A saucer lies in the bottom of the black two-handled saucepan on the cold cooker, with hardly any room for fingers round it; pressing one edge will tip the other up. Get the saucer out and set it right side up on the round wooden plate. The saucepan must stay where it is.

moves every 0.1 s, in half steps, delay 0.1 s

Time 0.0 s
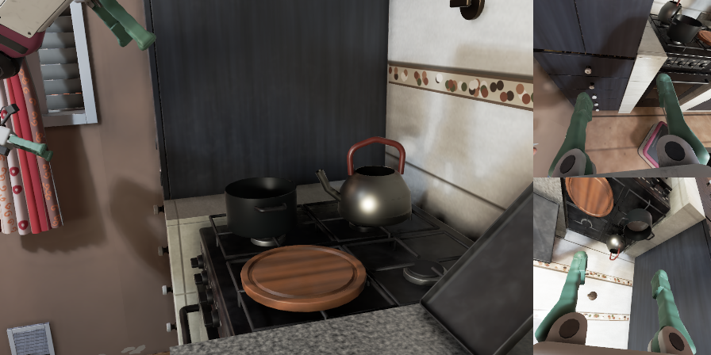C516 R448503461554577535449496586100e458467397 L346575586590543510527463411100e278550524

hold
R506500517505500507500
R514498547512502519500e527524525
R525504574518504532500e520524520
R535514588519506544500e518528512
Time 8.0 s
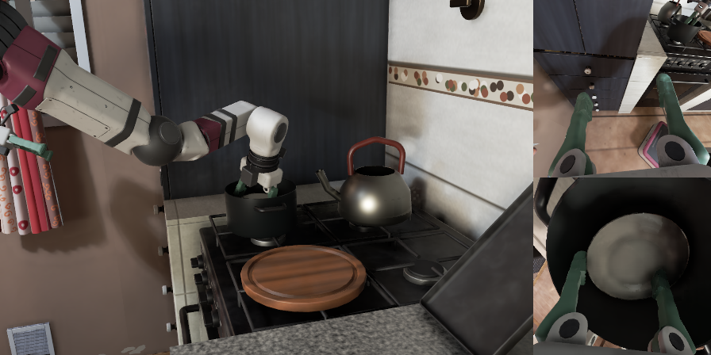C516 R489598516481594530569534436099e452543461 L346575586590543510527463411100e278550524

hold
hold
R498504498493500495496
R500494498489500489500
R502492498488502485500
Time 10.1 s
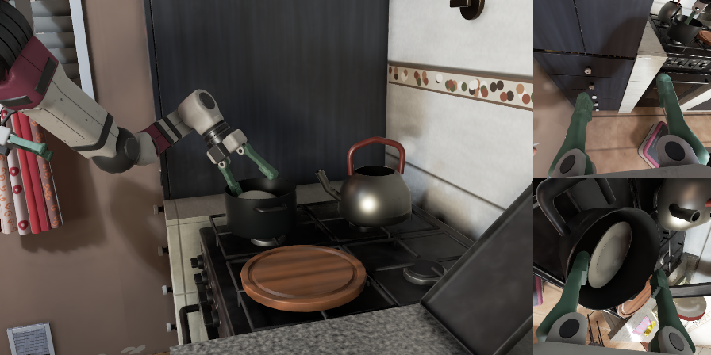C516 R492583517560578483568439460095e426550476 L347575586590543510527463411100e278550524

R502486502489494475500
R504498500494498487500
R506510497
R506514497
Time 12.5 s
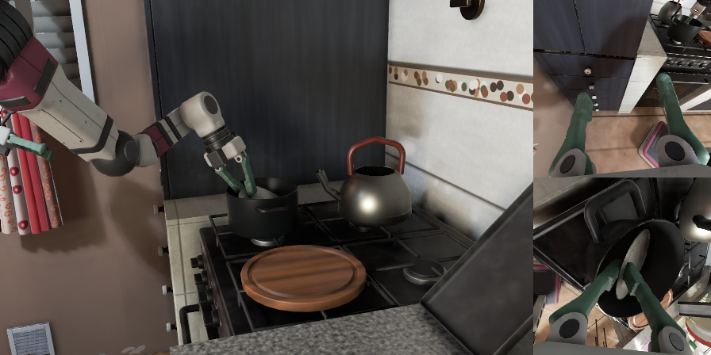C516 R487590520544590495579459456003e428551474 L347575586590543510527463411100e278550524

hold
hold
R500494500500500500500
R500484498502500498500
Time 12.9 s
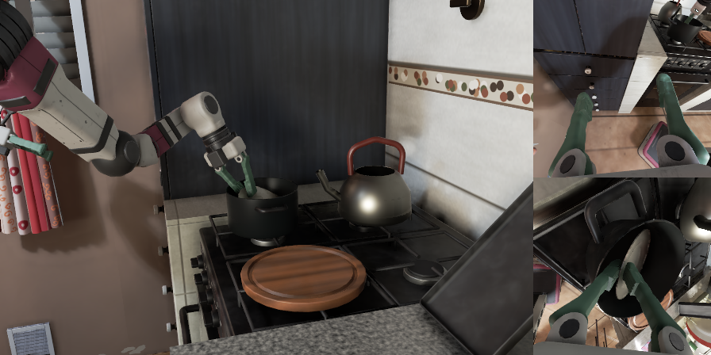C516 R487590520544590495580459456003e428551474 L346575586590543510527463411100e278550524

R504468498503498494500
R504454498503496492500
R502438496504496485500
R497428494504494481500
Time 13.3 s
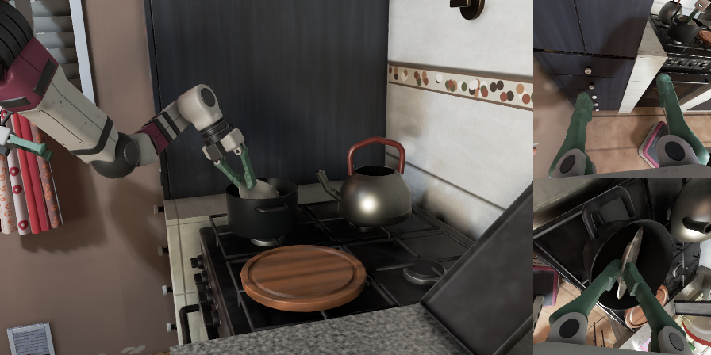C516 R487582520548588499579456456005e427552473 L346575586590543510527463411100e278550524

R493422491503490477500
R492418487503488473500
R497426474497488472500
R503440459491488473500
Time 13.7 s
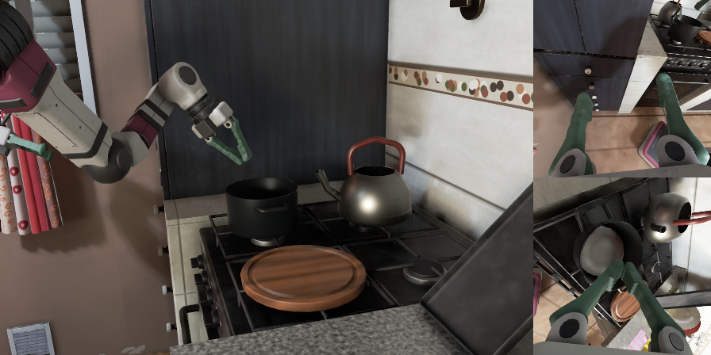C516 R486566518561579505574445460000e424554473 L346575586590543510527463411100e278550524

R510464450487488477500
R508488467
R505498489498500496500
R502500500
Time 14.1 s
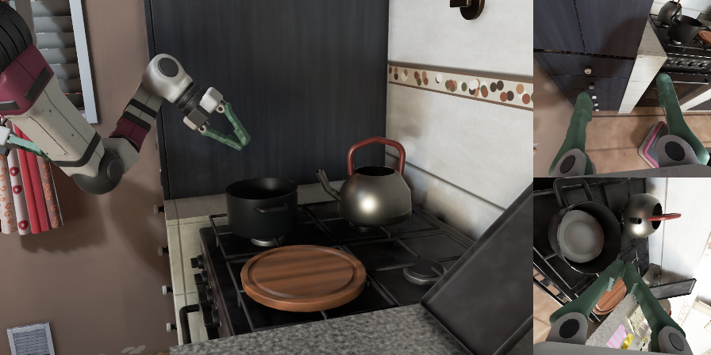C516 R487557509572569505567432470000e421558469 L347575586590543510527463411100e278550524

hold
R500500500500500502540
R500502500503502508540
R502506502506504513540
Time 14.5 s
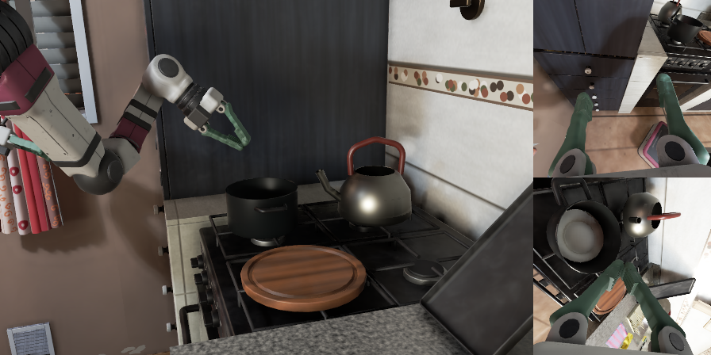C516 R487557510572569505567432470000e422558469 L346575586590543510527463411100e278550524

R502512504509506523540
R503516506512508529540 L502500500
R503516506514510531540
R501516506514510533540
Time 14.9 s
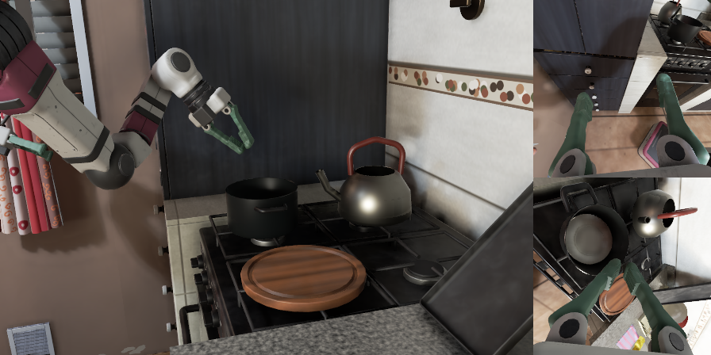C516 R487560511558581508576449461015e431554468 L347575586590543510527463411100e278550524

R501516506514508533540
R503514506514508531540
R505516505514508531540
R503516506512508531540
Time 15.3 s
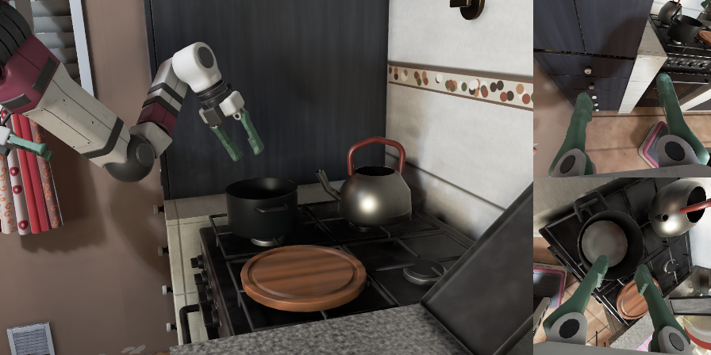C516 R488563512541590512582470452047e438551466 L347575586590543510527463411100e278550524

R501514506512510533540
R499512506514510533535
R499512506514508531500
R500512504514508531500
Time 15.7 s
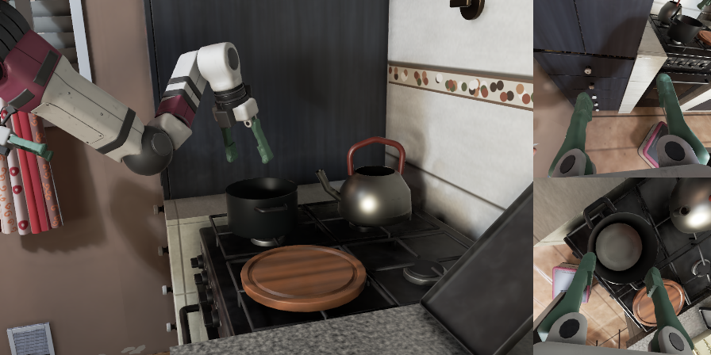C516 R488567513516597520582498443087e449546459 L347575586590543510527463411100e278550524

R501512506514508533500
R501512506514508533500
R501512508514508531500
R501512508514508531500
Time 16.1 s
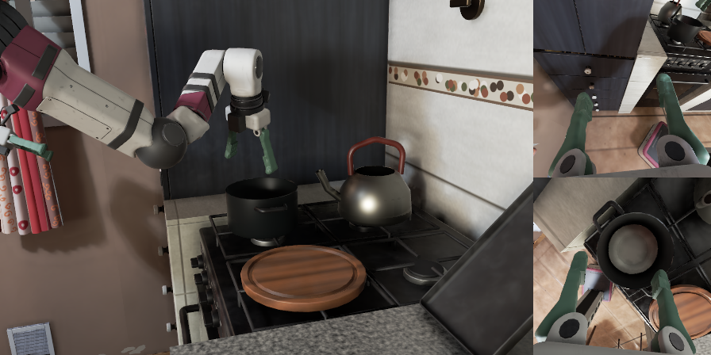C516 R489570515495595530575523439100e456542454 L347575586590543510527463411100e278550524

R503508506511508525500
R502504502508506517500
R500502502505502509500
hold
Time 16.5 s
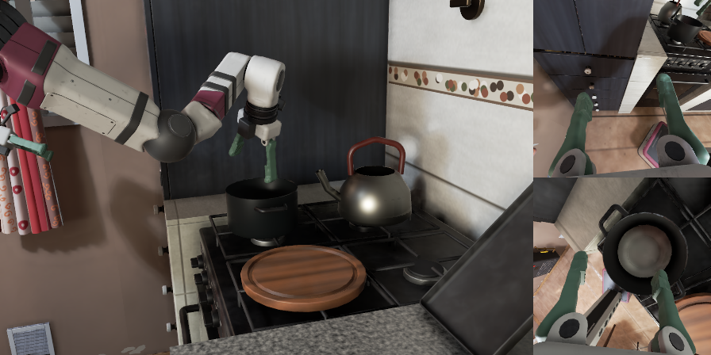C516 R489572516481591537567539437100e459539452 L347575586590543510527463411100e278550524

hold
hold
hold
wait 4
R498516500500500502500
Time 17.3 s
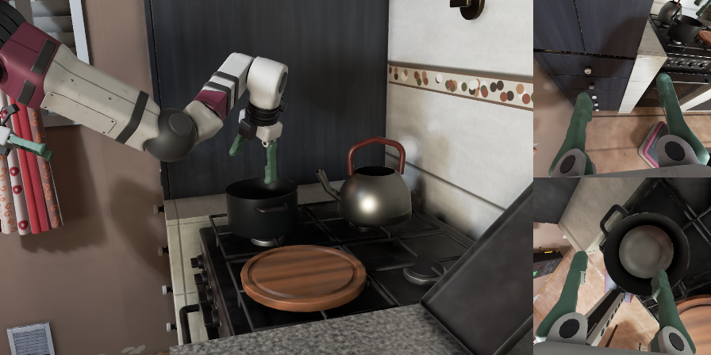C516 R489572516480590538567541438100e459539452 L347575586590543510527463411100e278550524

R498532500502500504500
R498550498505500507500
R498560500505500509500
R500560500505500507500
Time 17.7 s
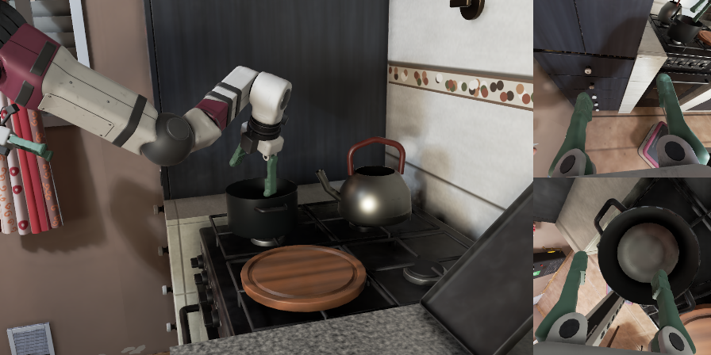C516 R489580516476589540565545439100e458541451 L347575586590543510527463411100e278550524

R500552500503498506500
R498544498498498504500
R498534500
R500526500498498500500
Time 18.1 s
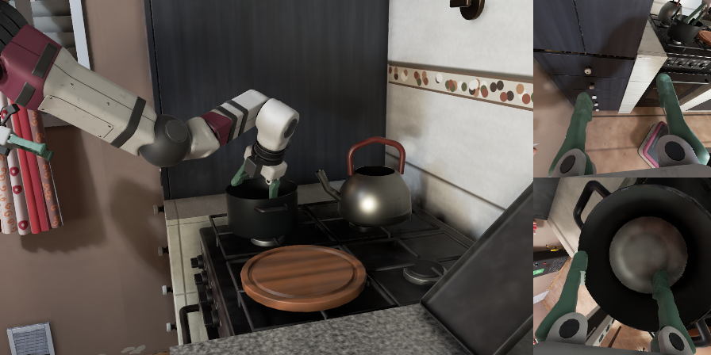C516 R488592516471587540564549440100e456542454 L347575586590543510527463411100e278550524

R502520500
R502514500
R500512500
R500510498
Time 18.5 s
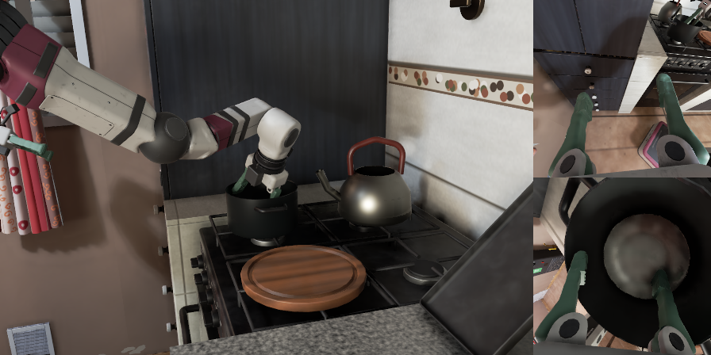C516 R489595516471587540564548440100e455541457 L346575586590543510527463411100e278550524

R500512498
R500514500
R498514502
R497512504
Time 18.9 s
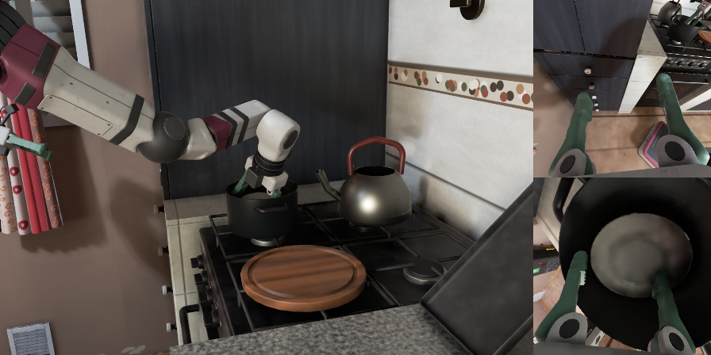C516 R489596515472588539565547440100e455541457 L346575586590543510527463411100e278550524

hold
R498514504500500502500
R498514504498500502500
R498514502498500498500
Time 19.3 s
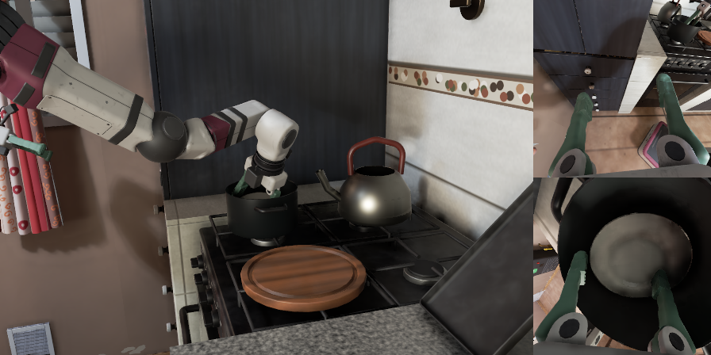C516 R489597515473589538565546439100e455541458 L346575586590542510527463411100e278550524

R500514500496500497500
R500516500493500495500
R498518500493500491500
R496518502493500491500
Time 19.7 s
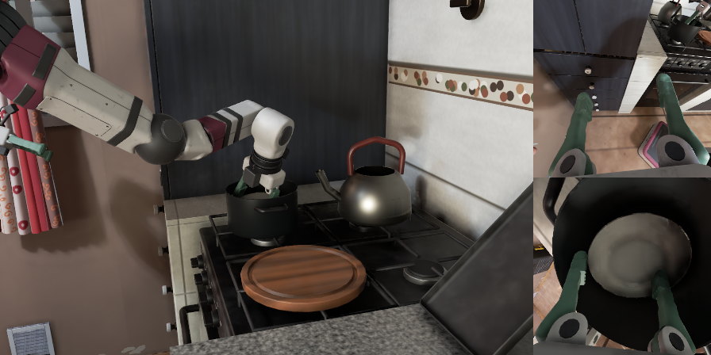C516 R489598515479592533568538437100e453543459 L346575586590543510527463411100e278550524

R496518502493500495500
R496516502496500497500
R496516502496500498500
hold
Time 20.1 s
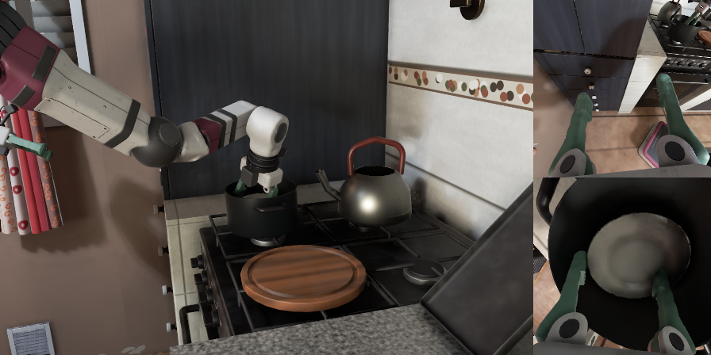C516 R489598515481593530569535436100e452543460 L346575585590542510527463411100e278550524

hold
R496506500491500493495
R498496500486500488500
R500492498486500484500
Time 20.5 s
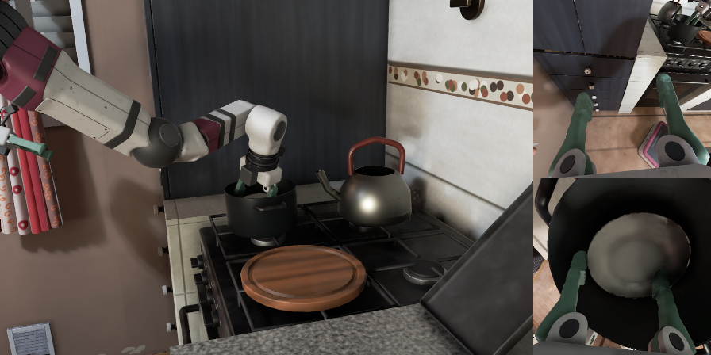C516 R489597515485595526570529435100e451544460 L347575586590543510528463411100e278551524

R502492498486500482500
R502494496483500480500
R503494494481500476500 L500500500
R503496494481498474500
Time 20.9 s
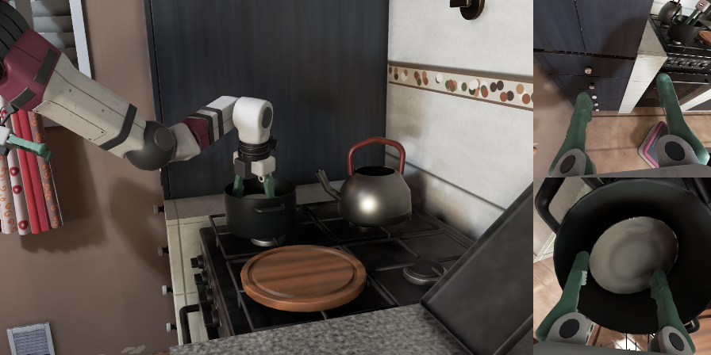C516 R489595515499599515573511433095e447546464 L346575586590543510528463411100e278550524

R503496494481494474500
R502490496479492472500 L502500500
R502488496476492471500
R502486498478490468500
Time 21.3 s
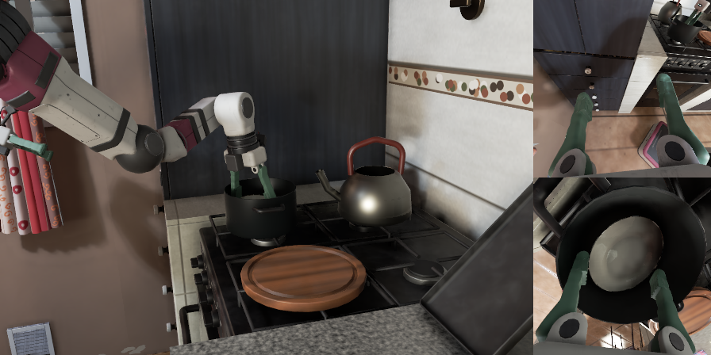C516 R490593515516599503576489436095e442548467 L347575586590543510527463411100e278550524

R504484500478488468500
R504478503480488468500
R506474503482488468500
R506472503482488470500
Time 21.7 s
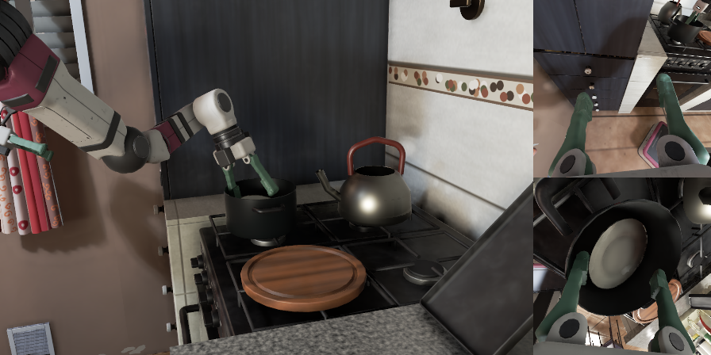C516 R491589515540591490575461447095e434549473 L347575586590543510527463411100e278550524

R504470503482488468500
R504472503484488470500
R502474504486490471500
R502478504487492473500
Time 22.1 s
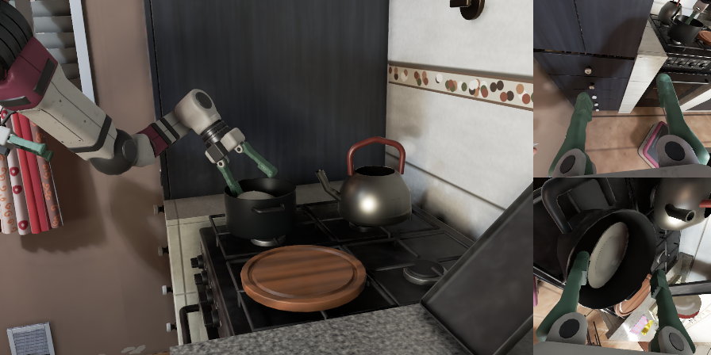C516 R492582516560578483568438460095e427551475 L346575586590543510527463411100e278550524

R504486503489494475500
R504500502494498485500
R506510497
R506512497
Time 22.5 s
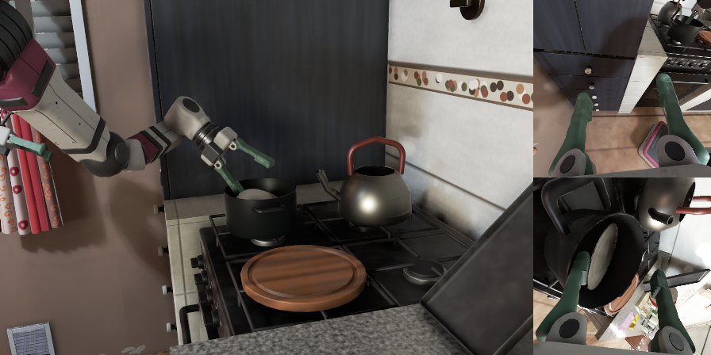C516 R492580517572567480559427467095e423552476 L346575586590543510527463411100e278550524

R505514495500500500460
R506506497498500500460
R506500497498500500460
R502498500502500502500
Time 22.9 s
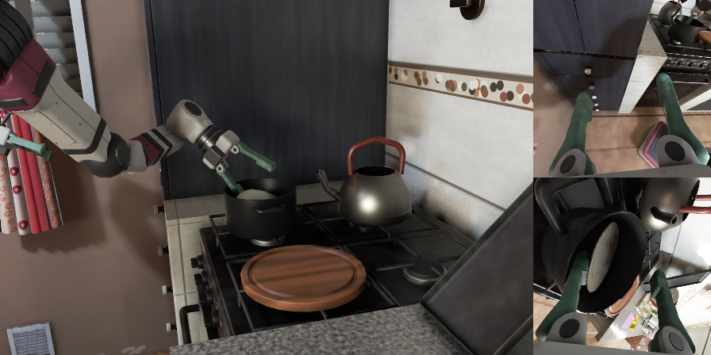C516 R493582516571567480560427467095e424552476 L346575586590543510527463411100e278550524

R498502500505500505500
R496506500505500509460
R494510503506500513460
R492512503508500513460
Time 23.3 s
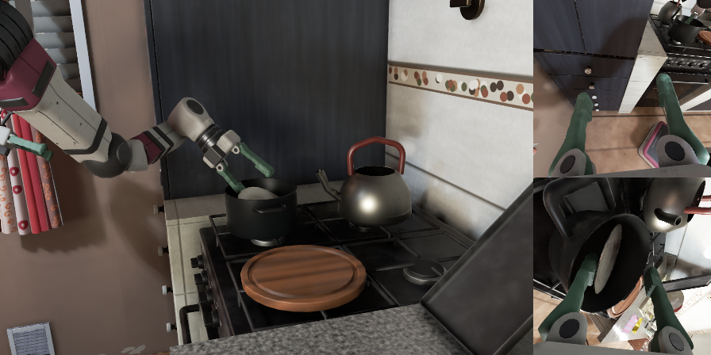C516 R492583517566573483565433464065e424552476 L346575586590543510527463411100e278550524

R492512503508500513460
R492512503508500515460
R491512505508500515460
R489512505508500515462
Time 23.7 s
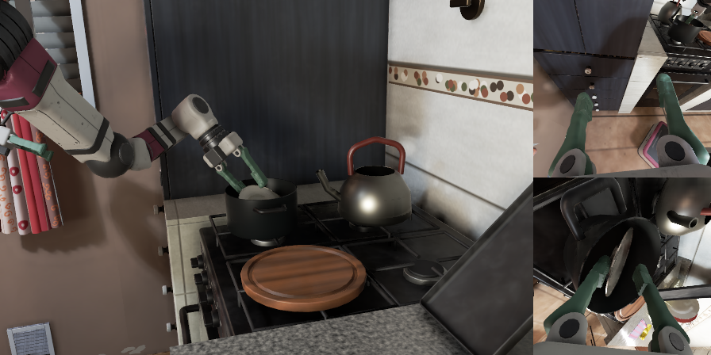C516 R490586518558581488572442460028e426552475 L347575586590543510527463411100e278550524

R491510505508500515500
R491510505508500515500
R489510505508500515500
R491510505508500513500
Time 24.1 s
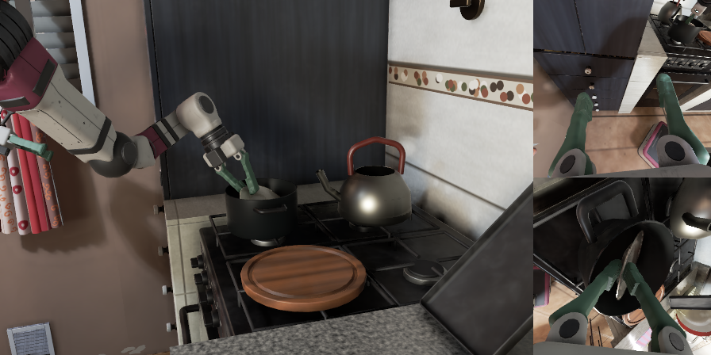C516 R488588519548587493578454457004e427552474 L347575586590543510527463411100e278550524

R491508505507500511500
hold
hold
hold
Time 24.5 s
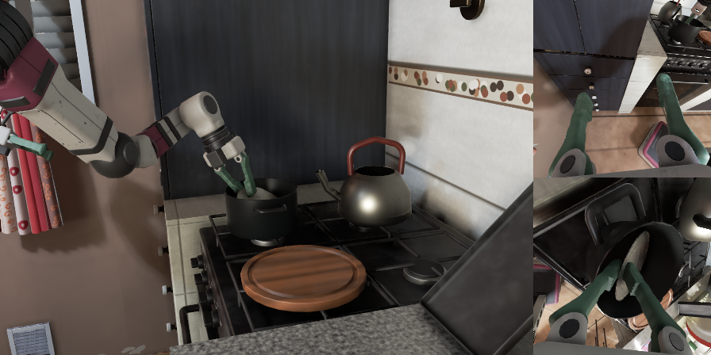C516 R487589520544590496580459456003e428552474 L347575586590543510527463411100e278550524

hold
R500494500
R500486498500500498500
R502470496502498496500
R502458496503496492500
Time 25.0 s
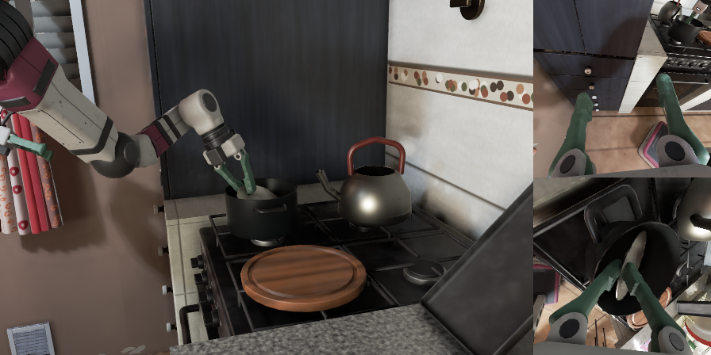C516 R487586520545589497579458456003e428552473 L347575586590543510527463411100e278550524

R499442494504496485500
R495430493504494481500
R493422491505490477500
R493418489503488475500
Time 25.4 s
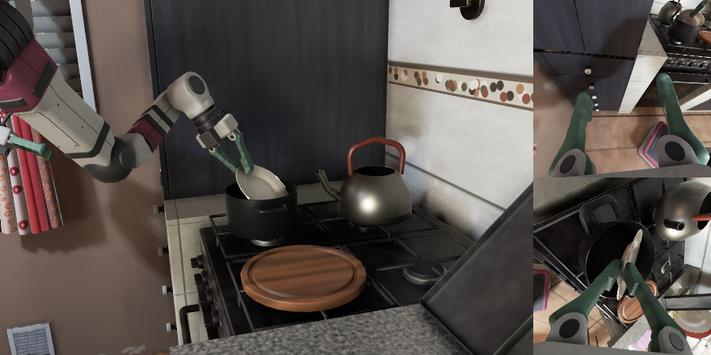C516 R486571518557582503576449459003e425554472 L347575586590543510527463411100e278550524

R497424476497488474500
R504436463493488473500
R511458442487488473500
R517480423481488476500
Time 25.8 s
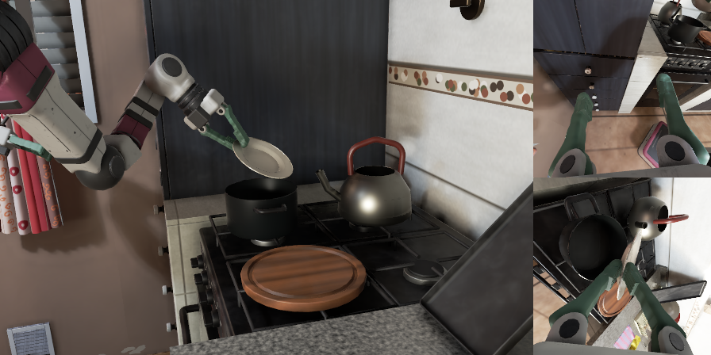C516 R486558512570571506569435467003e422556471 L346575586590543510527463411100e278550524

R522500411480490480500
R525512402480490482500
R524524400482492484500
R525532402484494488500
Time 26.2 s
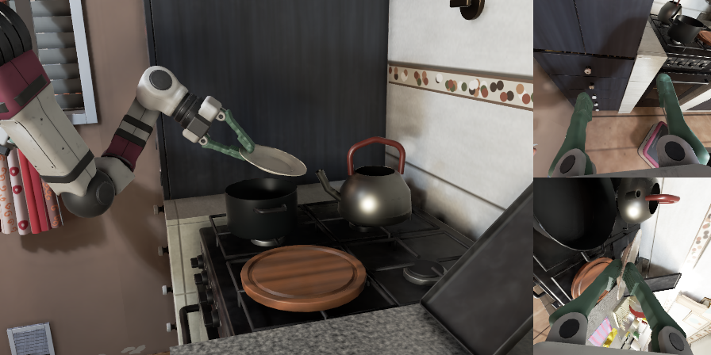C516 R491560489580560502560421485003e420566451 L347575586590543510527463411100e278550524

R523538407487494490500
R524544411487496490500
R524546413489496491500
R522548417491496493500
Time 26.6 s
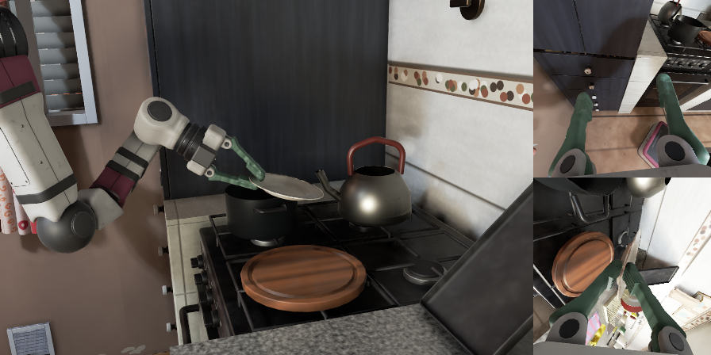C516 R496568471584555500555416495003e419570433 L347575586590543510527463411100e278550524

R517550427493498495500
R513554442496498497500
R511554458
R509552471498500498500
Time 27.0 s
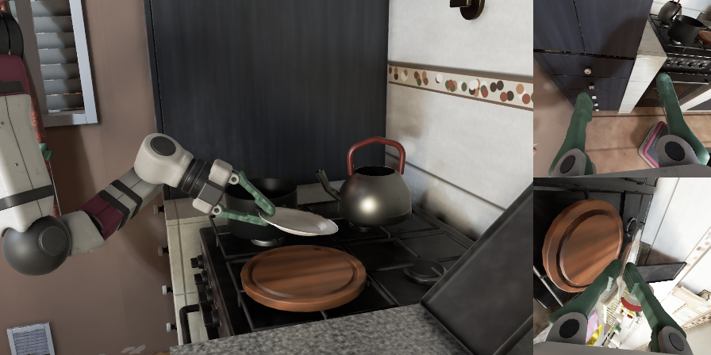C516 R500582455585552500552415500003e417568409 L347575586590543510527463411100e278550524

R506538481
R503524488
R501510494
hold
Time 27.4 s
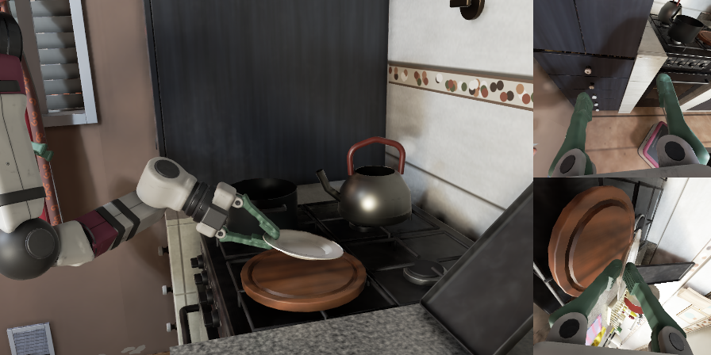C516 R501588452586551500551414500003e415567407 L347575586590543510527463411100e278550524

R498500500
hold
hold
R500506500
R500516500
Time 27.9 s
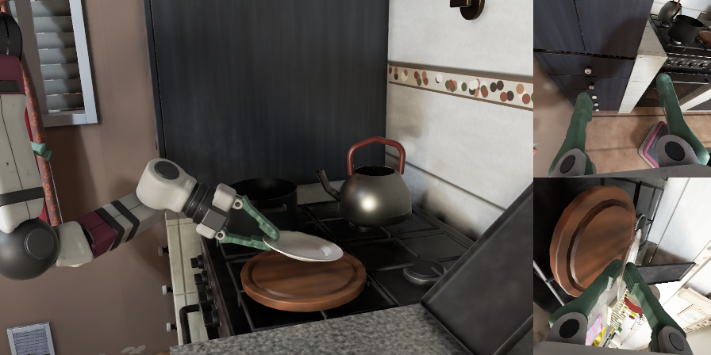C516 R501588452586552500552414500003e415567407 L347575586590543510527463411100e278550524

R500522500
R498524500
R498522500
R500518498
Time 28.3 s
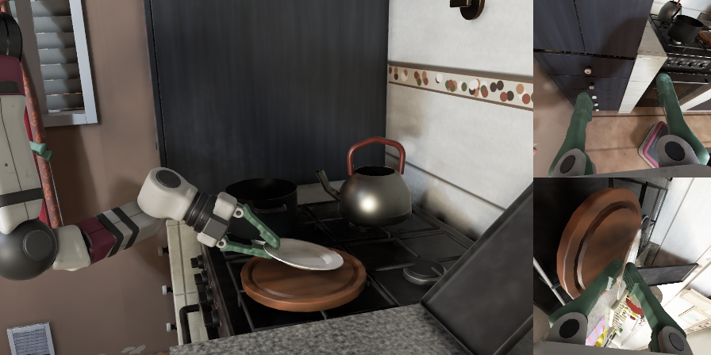C516 R501592452586551500551414500003e414568407 L347575586590543510527463411100e278550524

R500512498
R500508500
hold
hold
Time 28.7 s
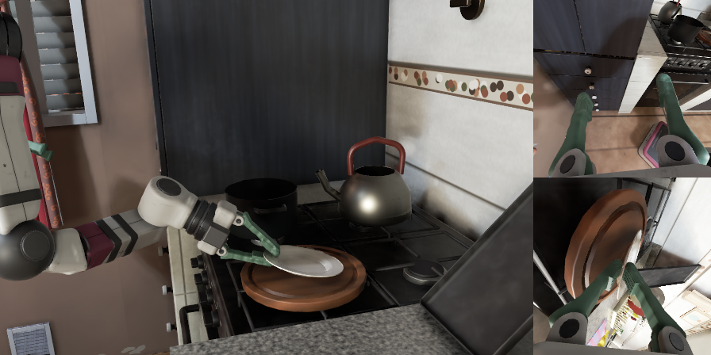C516 R501596452586551500551414500003e413568408 L347575586590543510527463411100e278550524

R500500500
hold
R500500500500500500510
hold
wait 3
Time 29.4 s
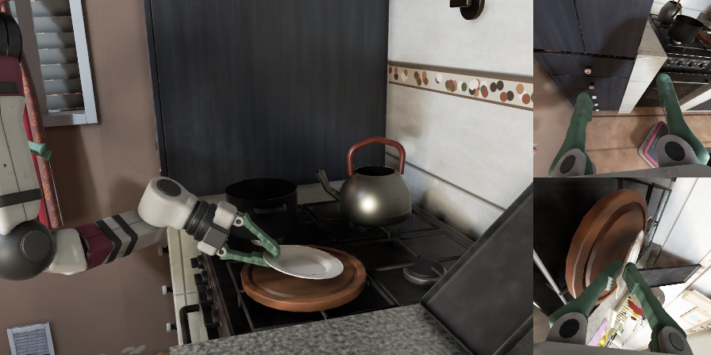C516 R501596452586551500551414500012e413568408 L347575586590543510527463411100e278550524

hold
hold
R492500499
R484500500
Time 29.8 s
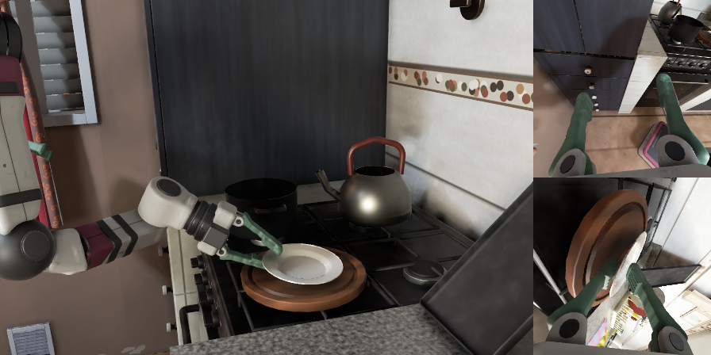C516 R500596452586551500551414500016e413568408 L347575586590543510527463411100e278550524

R480500498
R476498499
R470494500
R464490500500500500519
